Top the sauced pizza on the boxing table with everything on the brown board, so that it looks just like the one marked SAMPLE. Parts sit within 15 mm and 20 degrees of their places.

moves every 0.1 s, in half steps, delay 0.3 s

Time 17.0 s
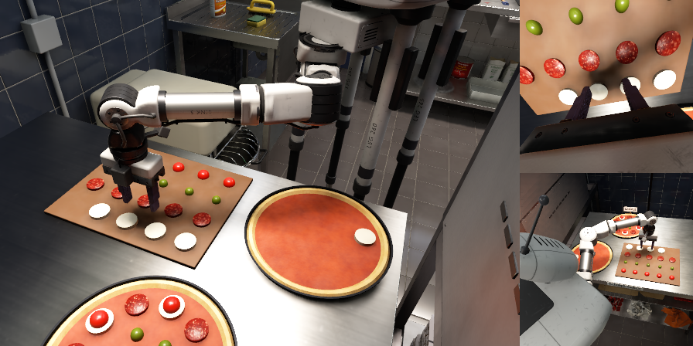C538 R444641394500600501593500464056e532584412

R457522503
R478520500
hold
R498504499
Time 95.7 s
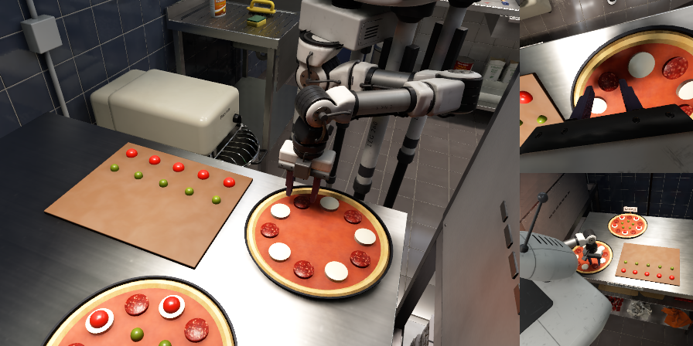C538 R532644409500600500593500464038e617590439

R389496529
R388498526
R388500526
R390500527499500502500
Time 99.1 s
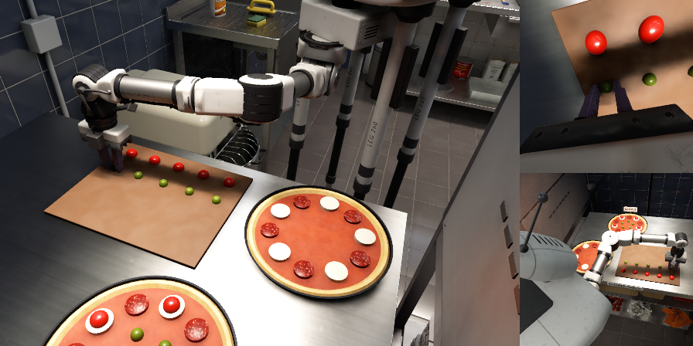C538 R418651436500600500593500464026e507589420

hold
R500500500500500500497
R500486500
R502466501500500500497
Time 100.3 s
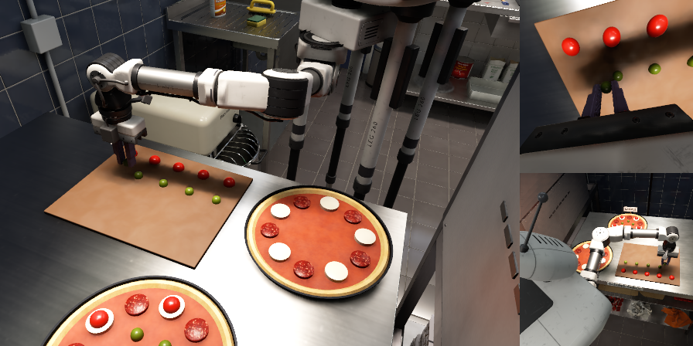C538 R432642429499600500593501464019e521583415

R604500452
R604500452
R604500452
R604500452
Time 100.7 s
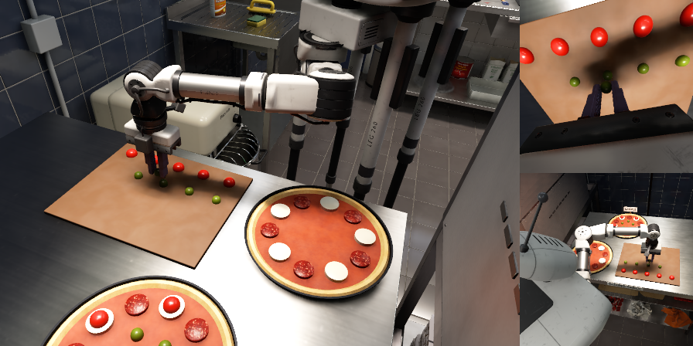C538 R450642421499600500593501464019e543581411

R604500452
R604500452
R606502453499500497500
R606502453
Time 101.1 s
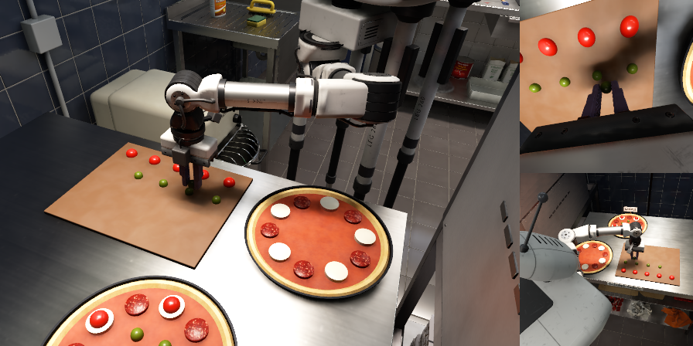C538 R474642410499600500593501464019e565582412

R604500452
R604500452
R604500452
R605500455
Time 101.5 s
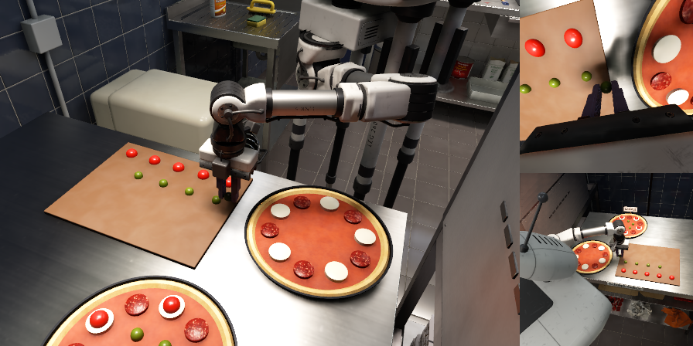C538 R495642401500600500593500464019e584584417

R605500455e566506545
R604502452e558504543
R604504452
R604508452
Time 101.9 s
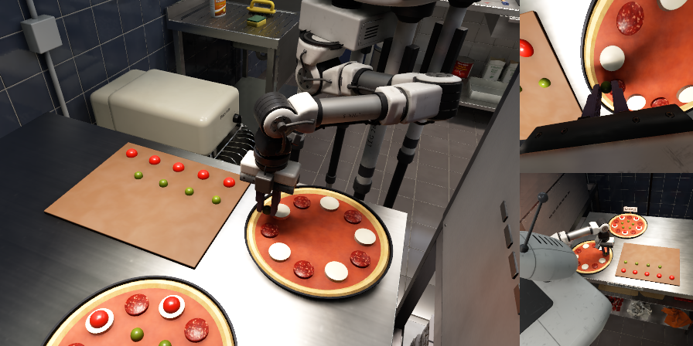C538 R516642392500600500593500464019e600586425

R593510459
R576514466
R551516479
R529516486
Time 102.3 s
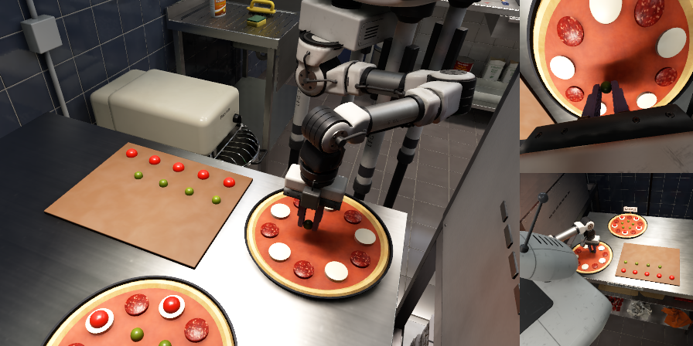C538 R537643382499600500593501464019e611588434

R512510493500500500497
hold
R500502500
hold
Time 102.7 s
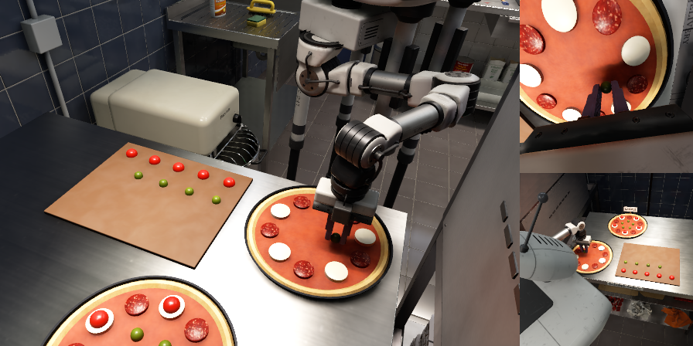C538 R549646377499600500593500464019e616591438

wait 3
R500512500
R500526500
R500526500
R500514500500500500509
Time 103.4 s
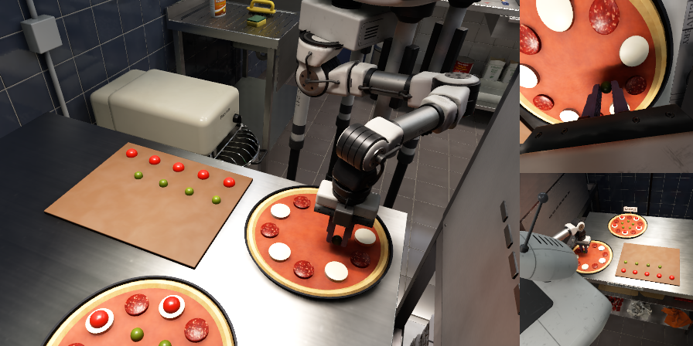C538 R549646377499600500593501464019e616591438

hold
hold
hold
hold
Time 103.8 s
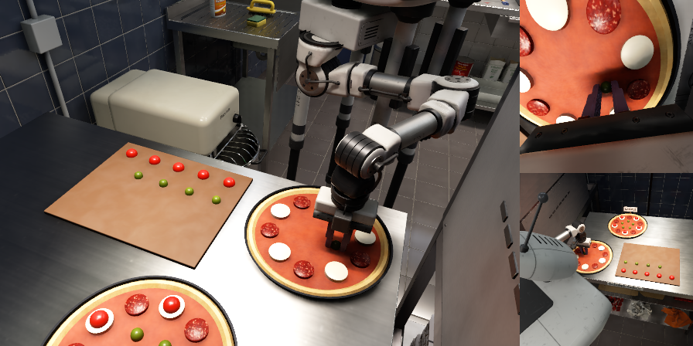C538 R549650377500600500593500464019e616593437

hold
R500480500
R493460503500500500504
R468450515
R438458528
R411472539
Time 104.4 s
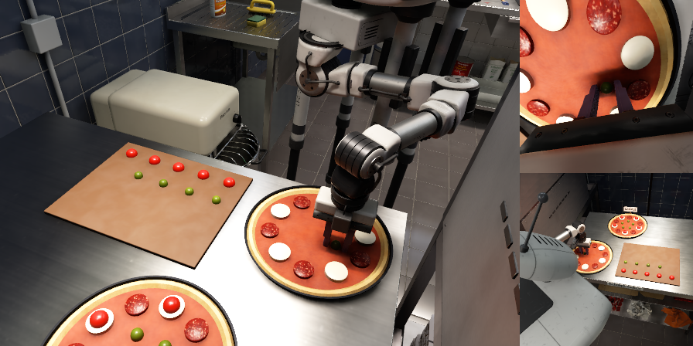C538 R549649377500600500593501464028e616593437

R398484545
R392492550
R391496552
R391498552
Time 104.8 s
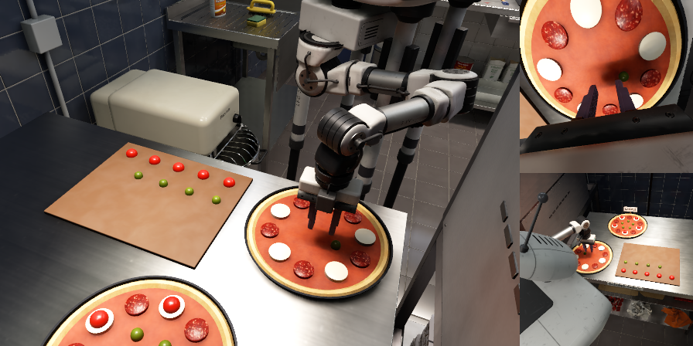C538 R539641381500600500593500464032e612587434

R390500549
R390500549
R390500549
R392500550
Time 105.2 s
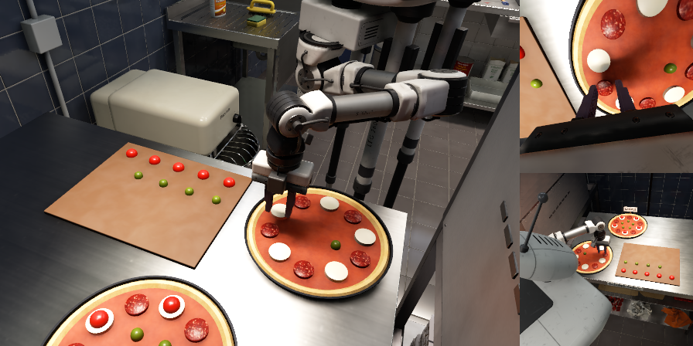C538 R517640392500600500593500464032e600584426

R392500550
R391500552e402484473
R391500552
R390500549
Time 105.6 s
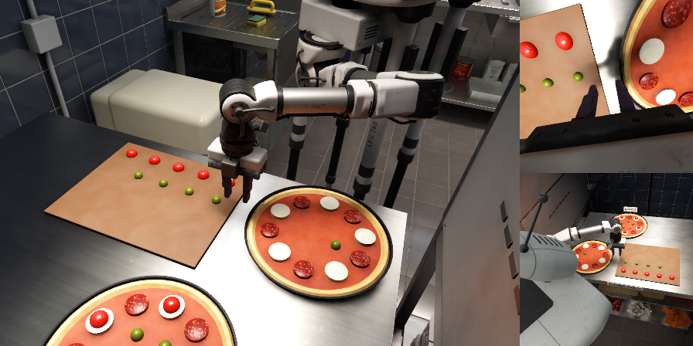C538 R495640401500600500593500464032e583582417

R392500550
R392500550
R392502550
R392508550
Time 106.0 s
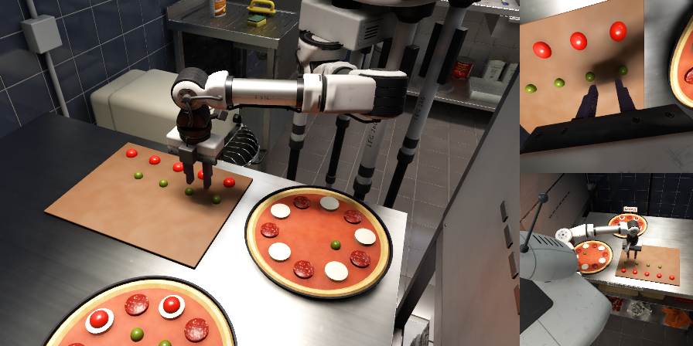C538 R473640412501600500593500464032e562580412

R393512548
R410516541
R430520532
R458522520
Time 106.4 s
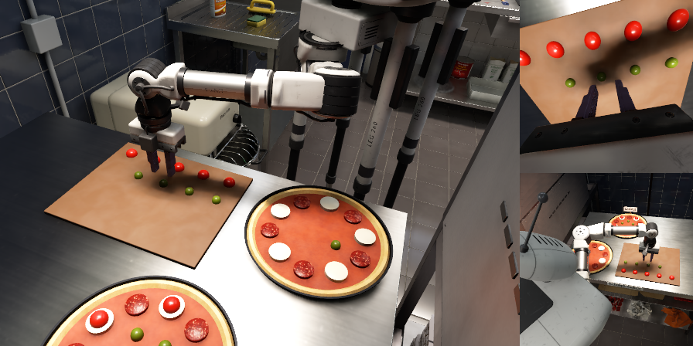C538 R451640422501600500593499464032e540580412

R479518510
R494510501
hold
R500502500
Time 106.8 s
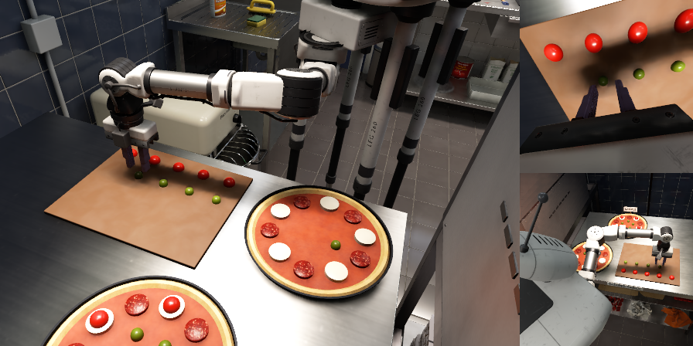C538 R436644429501600500593499464032e524583415

hold
hold
R500516500500500500497
R501532498
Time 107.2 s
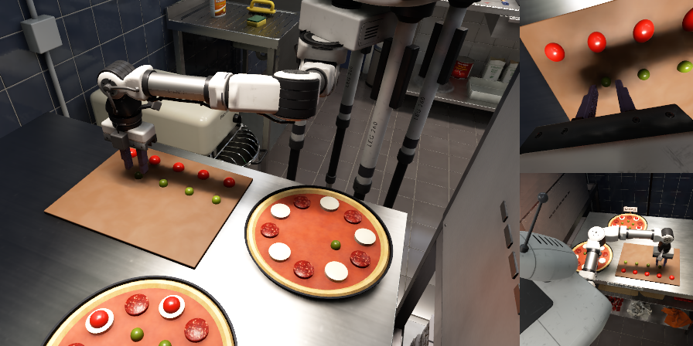C538 R435646429500600500593500464032e524583414

R501532498
R501516498
R500504500
R500502500499500502497
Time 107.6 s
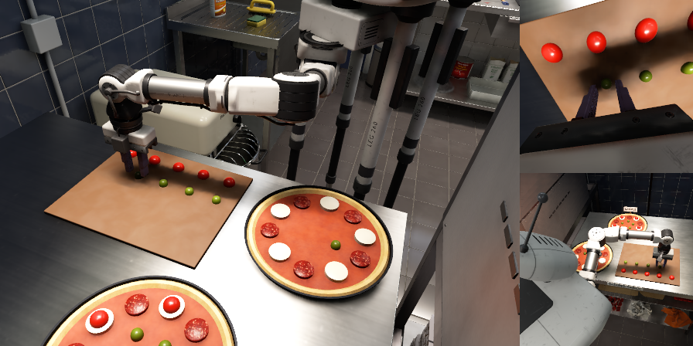C538 R435649429500600500593500464032e524585414

hold
R500500500500500500497
R500500500
R500500500500500500497
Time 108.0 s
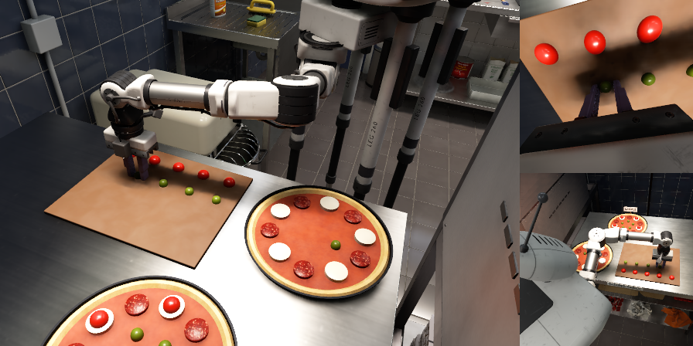C538 R435651429500600500593500464026e524586414

hold
R500500500500500500497
hold
R500486500500500500497
